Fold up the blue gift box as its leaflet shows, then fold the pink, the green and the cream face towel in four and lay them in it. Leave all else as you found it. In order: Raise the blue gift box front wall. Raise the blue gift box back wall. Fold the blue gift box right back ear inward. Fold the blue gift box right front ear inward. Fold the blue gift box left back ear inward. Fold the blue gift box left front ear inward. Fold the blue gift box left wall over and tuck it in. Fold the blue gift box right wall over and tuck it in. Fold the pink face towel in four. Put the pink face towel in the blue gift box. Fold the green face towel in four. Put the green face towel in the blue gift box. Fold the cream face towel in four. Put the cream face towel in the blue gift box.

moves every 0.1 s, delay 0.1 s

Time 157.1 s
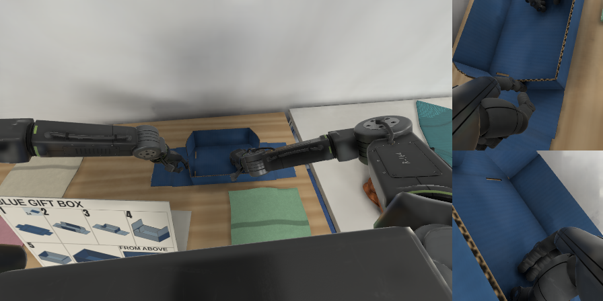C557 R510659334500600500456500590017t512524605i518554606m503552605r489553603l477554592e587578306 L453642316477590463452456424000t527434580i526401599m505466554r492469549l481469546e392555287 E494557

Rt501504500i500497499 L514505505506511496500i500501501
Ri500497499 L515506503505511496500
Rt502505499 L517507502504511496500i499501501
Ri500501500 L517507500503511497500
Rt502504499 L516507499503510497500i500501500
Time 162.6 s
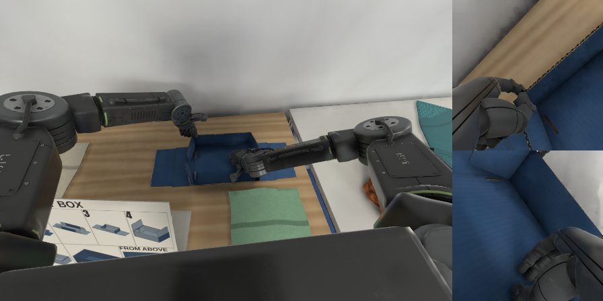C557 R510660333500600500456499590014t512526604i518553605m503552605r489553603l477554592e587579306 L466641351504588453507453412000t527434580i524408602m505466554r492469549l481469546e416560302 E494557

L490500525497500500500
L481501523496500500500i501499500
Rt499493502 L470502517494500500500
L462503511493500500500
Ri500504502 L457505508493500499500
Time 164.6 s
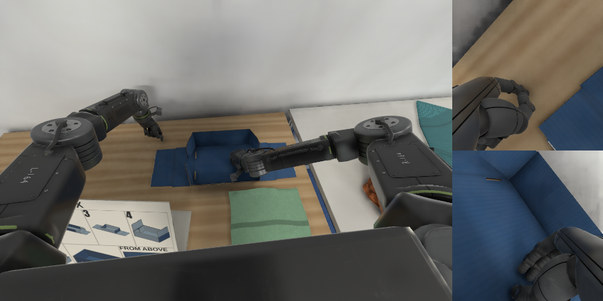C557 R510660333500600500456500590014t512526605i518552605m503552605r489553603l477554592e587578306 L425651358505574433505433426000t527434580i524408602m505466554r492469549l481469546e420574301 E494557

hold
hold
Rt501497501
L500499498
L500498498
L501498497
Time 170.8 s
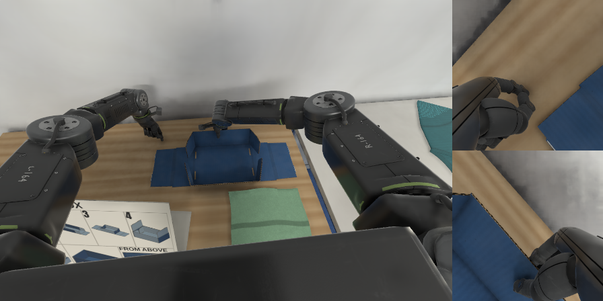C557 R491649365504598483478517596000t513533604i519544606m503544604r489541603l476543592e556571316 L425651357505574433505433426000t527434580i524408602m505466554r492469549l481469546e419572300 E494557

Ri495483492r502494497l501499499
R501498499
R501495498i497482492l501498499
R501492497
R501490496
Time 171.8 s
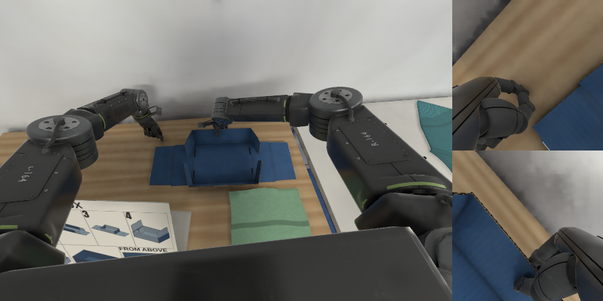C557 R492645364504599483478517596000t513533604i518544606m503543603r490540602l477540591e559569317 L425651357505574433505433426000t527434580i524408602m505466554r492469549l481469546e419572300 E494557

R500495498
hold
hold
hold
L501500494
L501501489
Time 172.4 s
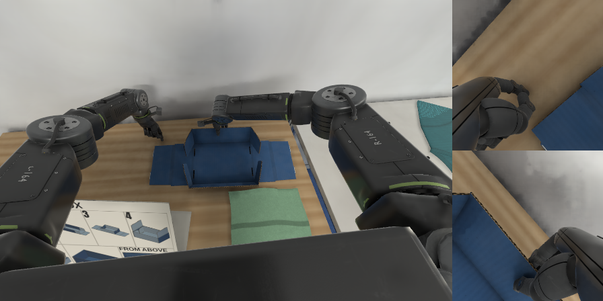C557 R491643363504598483478517596000t513533604i518544606m504543604r490540602l477539591e559568317 L425651357505574433505433426000t527434580i524408602m505466554r492469549l481469546e419572300 E494557

L501502484
L501502480
L502501478
L503500477
L503499477i500499499
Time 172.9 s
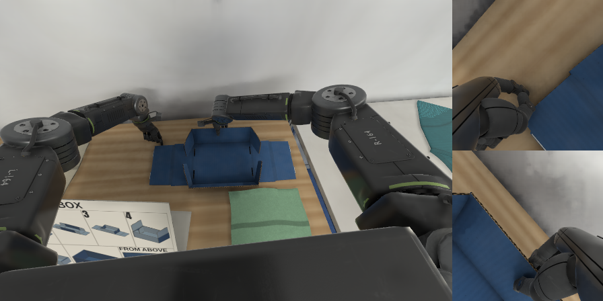C557 R492643364504598483478517596000t513533604i518544606m504543604r490540602l477539591e559568317 L425652351505574433505433426000t527434580i524408602m505466554r492469549l481469546e411570296 E494557

L502499478
L502499481
L501499484
L502499489i500501501
hold
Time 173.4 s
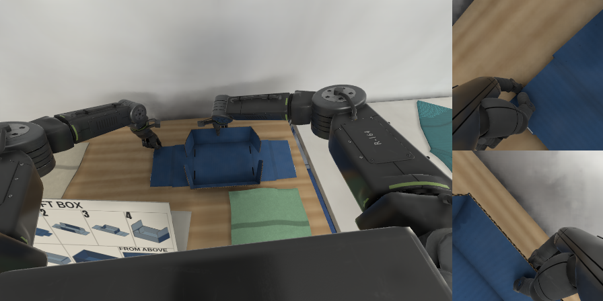C557 R492643364504598483478517596000t513533604i518543606m504543604r490540603l477540591e559568317 L426652343505574433505433426000t527434580i524407601m505466554r492469549l481469546e402568292 E494557

hold
hold
R501503500
R501507501
R501511502
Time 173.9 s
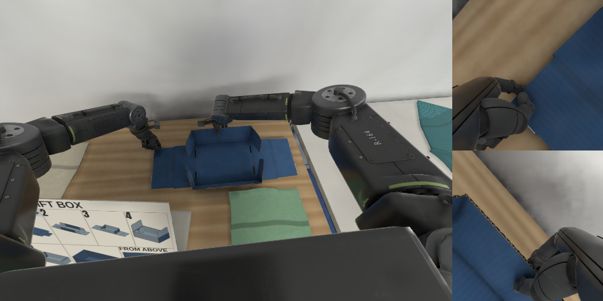C557 R491643364504598483477517596000t513533604i518543606m504543604r490540603l477540591e559568317 L426652342505574433505433426000t527434580i524407602m505466554r492469549l481469546e401568291 E494557

R500512502
R501512503 Li499500500
R501510502
R501507501t501525488i498484492m500498499r501494497l502499499
hold
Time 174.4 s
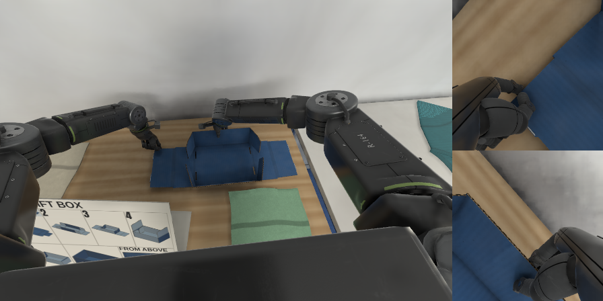C557 R491648365504598483477518596000t513532605i518543606m504543604r490540603l477540592e557571316 L426652342505574433505433426000t527434580i524407602m505466554r492469549l481469546e401568291 E494557

hold
hold
Rt500519492i498488495m500499499r501495497l501499500 Li500500499
R501499500t500507498i499496499m500499500r500498499l500499500
Rt500499500i501500500m500501500r500501500l500501500 Li500501500
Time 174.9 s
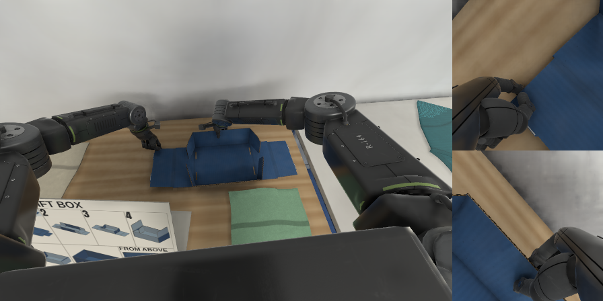C557 R491649365504598483477518596000t513532605i517543606m504543604r489540603l477541591e557572316 L426652342505574433505433426000t527434580i524407602m505466554r492469549l481469546e401568291 E494557

R501498500t500499500i502501500m500501500r500501500l500502500 Li500502500
R500493501t500499500i501504501m500502500r500502500 Li500501500
R500488502t500499499i500504500m500503500r500503500l500503500 Li500501501
R500482502t500496499i501509500m500506500r500507500l499506500e500488503
R501478501t500495499i500512500m500507501r500508499l500511500 Li500500501
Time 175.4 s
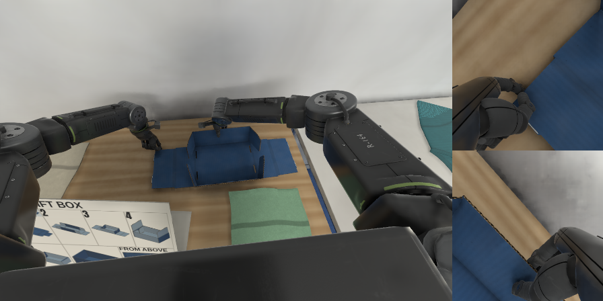C557 R491647366504598483478517596004t513529605i518545606m503546604r489543603l477544592e557571316 L426652342505574433505433426000t527434580i524408602m505466554r492469549l481469546e401568291 E494557

R502477498501500500500t500497500i500509500r501507499l500509500
R504480494502499500500i500503499r501506500l500506500
R508487485503498501500i500499499l500503500
R511495476504498501500m500501500
R515501470505498501500 Li500499499
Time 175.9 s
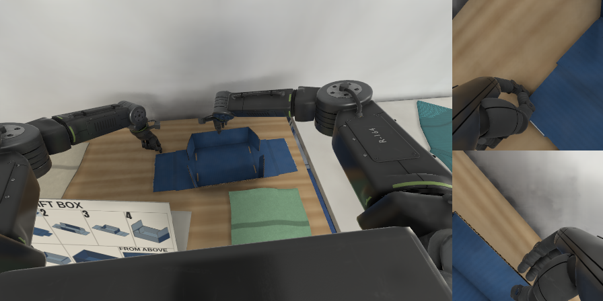C557 R493639364504599486476514596014t513525604i518553605m503552605r490553602l477554592e561566317 L426652342505574433505433426000t527434580i524408602m505466554r492469549l481469546e402568291 E494557

R516504468505498501500
R516507467505498502500e525503494
R516509467504498502500
R516512469504497502500
R516515470503497501500
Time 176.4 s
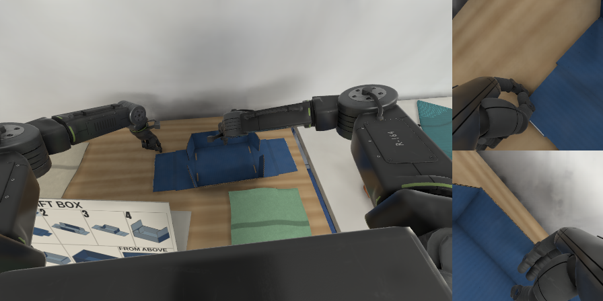C557 R499641351502600494473506596015t513525604i518553605m503553605r490553602l477555592e572566315 L426652342505574433505433426000t527434580i524407601m505466554r492469549l481469546e401568291 E494557

R514518473503497501500
R513521475503498501500
R511523481503498501500
R509525485e505515493
R507525490502499500500e501513495
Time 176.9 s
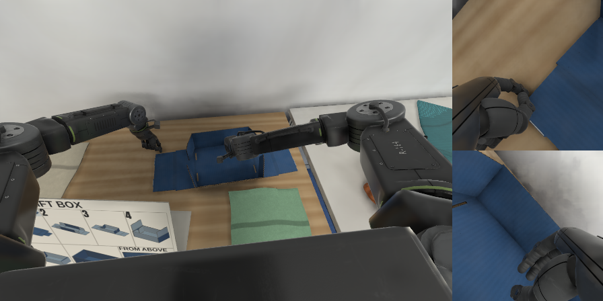C557 R504650341500600499470501595015t513525604i518553605m503553605r490553602l477555592e580572311 L426652342505574433505433426000t527434580i524407601m505466554r492469549l481469546e401568291 E494557

R505525492501499500500
R503522495
R502519497
R501512498
hold
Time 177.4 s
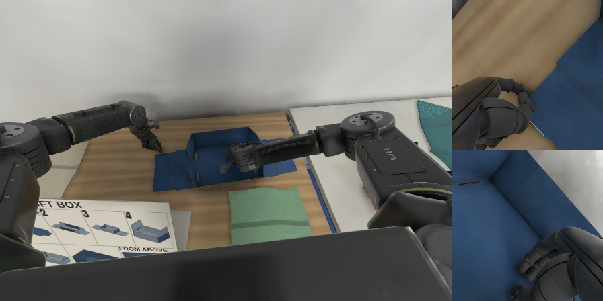C557 R506659339500600500469500595015t513525604i518553605m503553605r490553602l477555592e580578309 L426652342505574433505433426000t527434580i524407601m505466554r492469549l481469546e401568291 E494557

Rt500501500 L500500499
hold
Ri499499500
hold
Le503493504
R502505499i500499500 Li500501501e506485508
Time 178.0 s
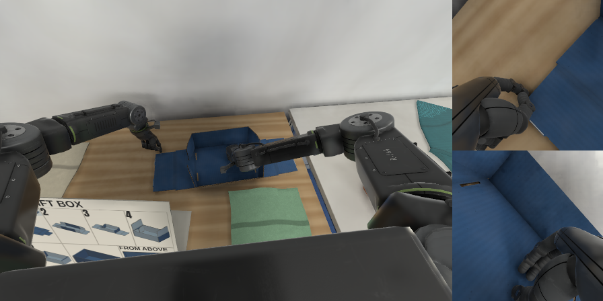C557 R506659339500600500469500595015t512526604i517553605m503553605r490553602l477555592e579579309 L426652342505574433505433426000t527434580i524407601m505466554r492469549l481469546e401568292 E494557

Le509478511
Le511477512
Le513479513
Rt501501501 Le515480513
Ri500498500 Le514484511
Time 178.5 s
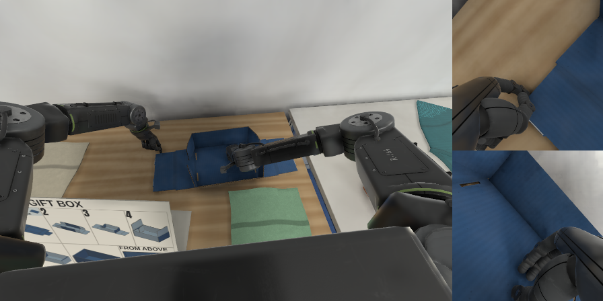C557 R506659339500600500469500595015t512526604i518553605m503553605r490553602l477555592e580579309 L426652342505574433505433426000t527434580i524409602m505466554r492469549l481469546e405560296 E494557

Li500499499
hold
Ri500501500
Rt501499500
hold
hold
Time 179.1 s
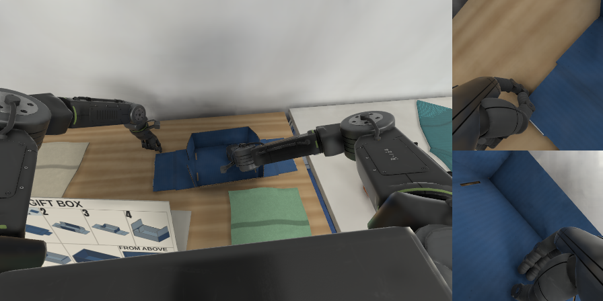C557 R506659339500600500469500595013t513527605i518552605m503553605r490553602l477555592e580578309 L426652342505574433505433426000t527434580i524408602m505466554r492469549l481469546e408556299 E494557

L495499500501498499500
L489499500501497498500
L484499500501495496500e485510489
Rt501499500 L482499498500494495500e482513486
L481499493501495494500e477513482
Ri500501500 L482500487501496493500e475511479
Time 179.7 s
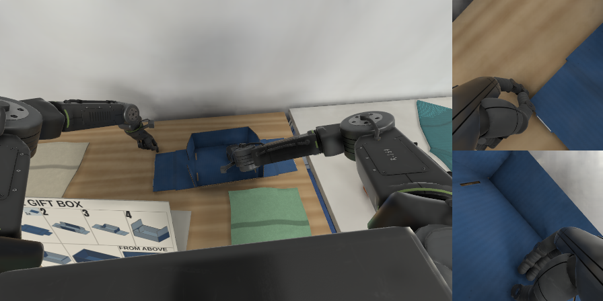C557 R506659339500600500469500595013t513526604i518552605m503553605r490553602l477555592e579578309 L422652342511574434506433426000t527434580i524408602m505466554r492469549l481469546e404558296 E494557

L486500479501498493500e472508475
Ri500502501 L490501473501499493500e473503475
L495501470501500494500e475499475
Rt501504499i500499500m500499500 L500501470e478499476
Rt501511497i500496498m500497499 L504501471500500497500e481502478
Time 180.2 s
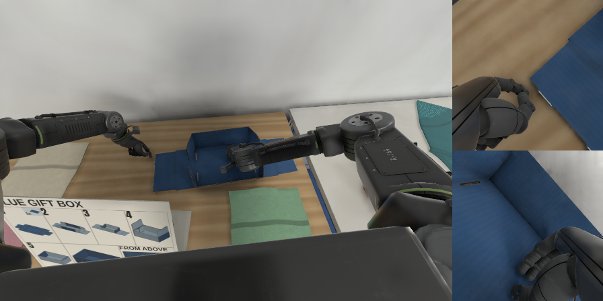C557 R506659339500600500469500595014t513526604i517552605m503553605r490553602l477555592e580579309 L416652334520574436502434425000t527434580i524408602m505466554r492469549l481469546e392560286 E494557

Rt501515496i500493498m500496499 L507501473
Ri500494498 L509501478500500498500
Rt499492502i500502501m500503501 L510501482
Ri500505502 Li500501501
Ri500506502m500505502 L505500494
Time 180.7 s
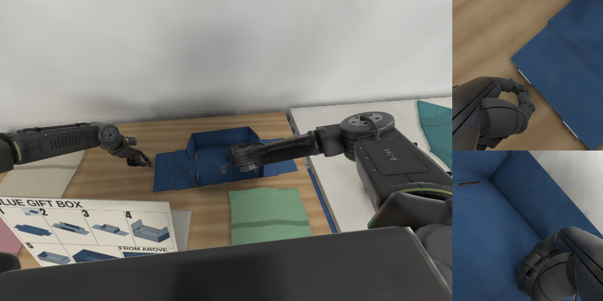C557 R506659339500600500469500595000t513537601i518548604m503549604r490553602l477555592e580579309 L419652323523574436500435424000t527434580i524408602m505466554r492469549l481469546e386559277 E494557

Ri500506502m500504502
Rt500493502i500506502m500504502 Li500499500
Rt500493502i500507502 Li500499500
Rt500492502
Rt500492502i500508502m500504502 L502501500
Rt500491502 L504501500i500500499
Ri501508502m500505502 L506500500
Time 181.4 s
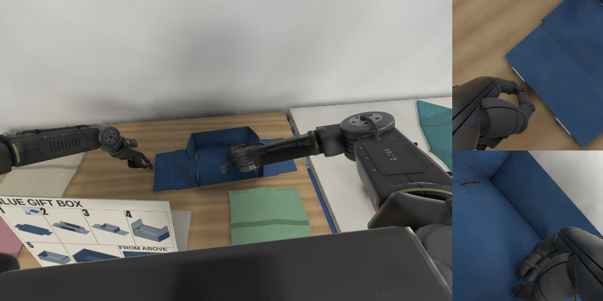C557 R506659339500600500469500595010t513529604i517550605m504552605r490553602l477555592e580579309 L420652322523574436500435424000t527434580i524409603m505466554r492469549l481469546e385560278 E494557

Rt500491502i501508502 L507500500499500500500i501498499
Rt500490502i501508502 L506499501
Ri501508502 L504499501500500499500i501498499
Ri501508502m499504501 L502498500500500498500i501498499
Rt500490502i500508502 L502496500500500497500i501497499
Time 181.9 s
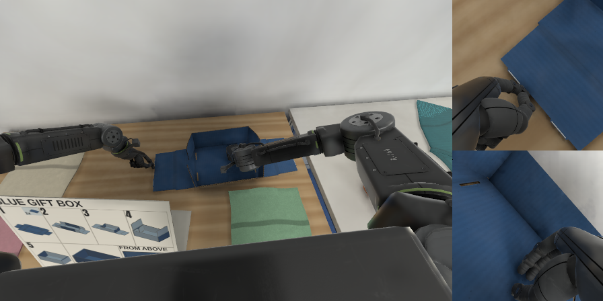C557 R506659339500600500469500595012t513527604i518552605m504553605r490553602l477555592e580578309 L422652322523573436500434425000t527434580i524409602m505466554r492469549l481469546e386560278 E494557

Ri500508502 L502493500500500497500i501498499
L502490500501500497500i502497499
Ri500508501 L503487500501500497500
Rt500491501m500501501 L504484500501500497500i503498499
Rm500500501 L506480501501500496500i504498499
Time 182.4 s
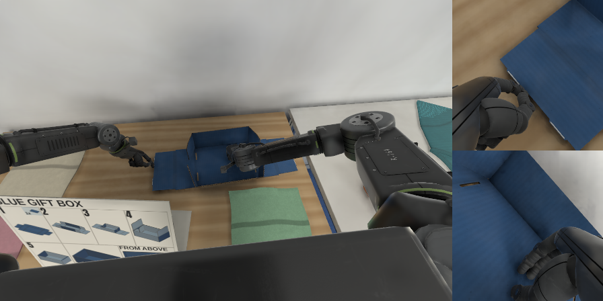C557 R506659339500600500469500595015t513526605i518552606m503555606r490553602l477555592e580578309 L422650322526573436497435424000t527434580i522408602m505466554r492469549l481469546e385559277 E494557

L508477502
L511475501500501497500
Rt500493501m501500500 L514474502i505497499e499489500
Rt500494501i501505501 L515476502e500489501
Rt500495501i501504501m501499500 L515480502i506497499e502490504
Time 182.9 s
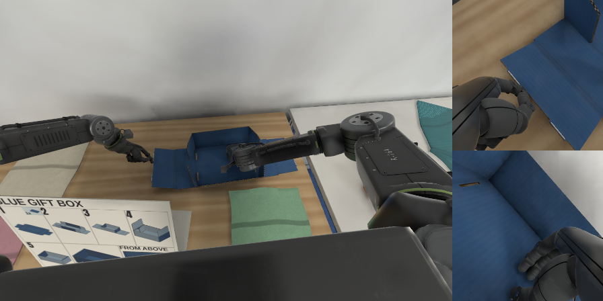C557 R506659340500600501469499595019t513523605i518555606m503554606r490553602l477555592e580578309 L425641323529572437495435424000t527434580i522408602m505466554r492469549l481469546e383555274 E494557

L512486501
Rt499496501i500503500 Li507496498
Ri500502500
Rt499497501 L503499500
Ri500500501m499499500
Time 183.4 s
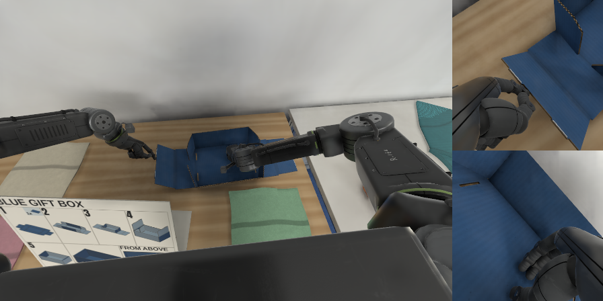C557 R506660339500600500469500595018t513524605i518556606m504553606r490553602l477555592e580579309 L428636323529572437495435424000t527434580i525408602m505466554r492469549l481469546e383553275 E494557

hold
Rt499497501i500499501 L503499500
Ri500499500 L505497500
Rt500498501i500498500 L509494501i503496498
Rt500499500i500498499 L513491502
